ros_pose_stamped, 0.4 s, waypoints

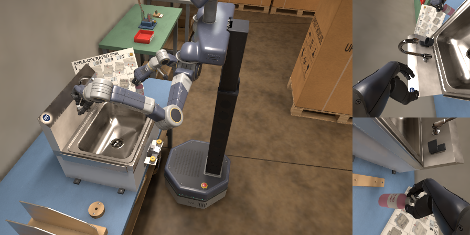R 418 21 964, 41 -34 -85, 64 77 0, 17, tips 15 31 124, 24 63 125, 6 61 125, -10 41 57, -22 41 52. L 459 561 1214, 54 20 -82, -47 88 -10, 37, tips 15 -21 124, 24 -73 125, 6 -73 125, -10 -41 66, -22 -39 60. Base. Camera -91 1251 1927, 16 -71 -69, -97 -23 2
right_pose: {position: {x: 0.4182, y: 0.0211, z: 0.9636}, orientation: {x: 0.324, y: 0.904, z: -0.094, w: 0.262}}
right_gripper: {position: 0.0166}
right_thumb: {thumb_x: 0.0151, thumb_y: 0.0307, thumb_z: 0.1241}
right_index: {index_x: 0.0238, index_y: 0.0631, index_z: 0.1253}
right_middle: {middle_x: 0.0060, middle_y: 0.0614, middle_z: 0.1252}
right_ring: {ring_x: -0.0096, ring_y: 0.0413, ring_z: 0.0570}
right_little: {little_x: -0.0217, little_y: 0.0411, little_z: 0.0517}
left_pose: {position: {x: 0.4588, y: 0.5607, z: 1.2142}, orientation: {x: -0.247, y: 0.921, z: 0.027, w: 0.300}}
left_gripper: {position: 0.0373}
left_thumb: {thumb_x: 0.0153, thumb_y: -0.0206, thumb_z: 0.1240}
left_index: {index_x: 0.0239, index_y: -0.0729, index_z: 0.1252}
left_middle: {middle_x: 0.0063, middle_y: -0.0728, middle_z: 0.1250}
left_ring: {ring_x: -0.0101, ring_y: -0.0406, ring_z: 0.0663}
left_little: {little_x: -0.0216, little_y: -0.0388, little_z: 0.0597}
base: {forward: 0.0000, left: 0.0000, turn_left: 0.000}

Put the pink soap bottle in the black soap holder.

right_pose: {position: {x: 0.4337, y: 0.0737, z: 1.0437}, orientation: {x: 0.264, y: 0.925, z: -0.076, w: 0.264}}
right_gripper: {position: 0.0016}
right_thumb: {thumb_x: 0.0161, thumb_y: 0.0507, thumb_z: 0.1171}
right_index: {index_x: 0.0218, index_y: 0.0522, index_z: 0.1216}
right_middle: {middle_x: 0.0052, middle_y: 0.0524, middle_z: 0.1215}
right_ring: {ring_x: -0.0106, ring_y: 0.0423, ring_z: 0.0560}
right_little: {little_x: -0.0217, little_y: 0.0421, little_z: 0.0507}
left_pose: {position: {x: 0.4588, y: 0.5606, z: 1.2142}, orientation: {x: -0.247, y: 0.921, z: 0.027, w: 0.300}}
left_gripper: {position: 0.0372}
left_thumb: {thumb_x: 0.0155, thumb_y: -0.0201, thumb_z: 0.1241}
left_index: {index_x: 0.0245, index_y: -0.0732, index_z: 0.1251}
left_middle: {middle_x: 0.0063, middle_y: -0.0729, middle_z: 0.1249}
left_ring: {ring_x: -0.0102, ring_y: -0.0407, ring_z: 0.0661}
left_little: {little_x: -0.0214, little_y: -0.0387, little_z: 0.0598}
